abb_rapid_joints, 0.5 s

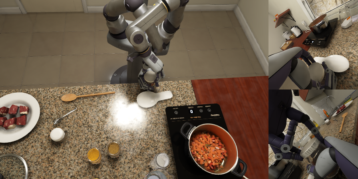R joints -53 57 107 53 -69 51, 525 169 67, 70 69 -18, 70 -71 -1, 17, tips 18 27 134, 24 65 135, 6 56 135, -13 66 131. L joints -35 32 97 -49 85 128, 496 145 123, -1 0 -100, -28 -96 1, 55, tips 12 -11 137, 25 -84 138, 6 -83 138, -11 -28 70. Camera 1029 119 945, -47 -5 -88, -21 98 6
T_ROB_R: MoveAbsJ [-53.5,56.6,106.8,53.4,-69.2,50.6], vmax, fine, tool0;
T_ROB_R: g_MoveTo 16.8;
T_ROB_R: Set_thumb [18.4,26.9,134.1];
T_ROB_R: Set_index [23.7,64.6,135.3];
T_ROB_R: Set_middle [5.5,55.9,134.9];
T_ROB_R: Set_ring [-13.2,66.4,130.7];
T_ROB_L: MoveAbsJ [-35.3,31.6,97.4,-49.5,85.1,127.7], vmax, fine, tool0;
T_ROB_L: g_MoveTo 55.4;
T_ROB_L: Set_thumb [11.9,-11.2,136.6];
T_ROB_L: Set_index [25.4,-83.5,137.9];
T_ROB_L: Set_middle [5.5,-82.7,137.9];
T_ROB_L: Set_ring [-11.0,-27.9,70.3];

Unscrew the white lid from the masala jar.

T_ROB_R: MoveAbsJ [-56.1,60.7,96.4,68.7,-75.7,42.5], vmax, fine, tool0;
T_ROB_R: g_MoveTo 1.0;
T_ROB_R: Set_thumb [17.1,54.2,127.0];
T_ROB_R: Set_index [22.6,50.6,130.8];
T_ROB_R: Set_middle [5.5,53.0,133.9];
T_ROB_R: Set_ring [-13.2,65.7,132.3];
T_ROB_L: MoveAbsJ [-33.5,41.2,78.7,-38.7,103.0,144.8], vmax, fine, tool0;
T_ROB_L: g_MoveTo 40.5;
T_ROB_L: Set_thumb [23.8,-54.3,125.7];
T_ROB_L: Set_index [24.4,-65.3,133.9];
T_ROB_L: Set_middle [5.5,-63.2,130.5];
T_ROB_L: Set_ring [-10.9,-27.3,70.3];
